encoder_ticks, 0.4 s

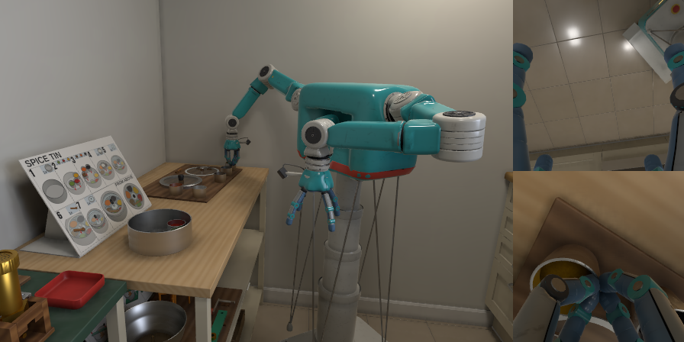R joints 12 112 -67 98 116 -37 -57, 201 -665 52, -1 0 -100, 78 62 -1, 1, tips 0 -7 122, 8 0 123, 0 8 123, -7 0 123. L joints 56 74 -58 123 -96 86 -30, 375 309 148, 0 0 -100, 0 -100 0, 126, tips 0 73 123, 73 0 123, 0 -73 123, -73 0 123. Torso joints 525. Base. Camera 891 1013 492, -43 -87 -26, -90 44 2
2190,3325,1281,3159,3372,1626,1403,1,0,-7,122,8,0,123,0,8,123,-7,0,123,2688,2888,1383,3443,960,3030,1709,126,0,73,123,73,0,123,0,-73,123,-73,0,123,525,0,0,2048

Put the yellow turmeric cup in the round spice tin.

2198,3368,1286,3183,3403,1610,1387,0,0,8,113,-13,0,108,0,-16,107,15,0,107,2687,2889,1383,3443,960,3030,1708,126,0,73,123,73,0,123,0,-73,123,-73,0,123,525,0,0,2048
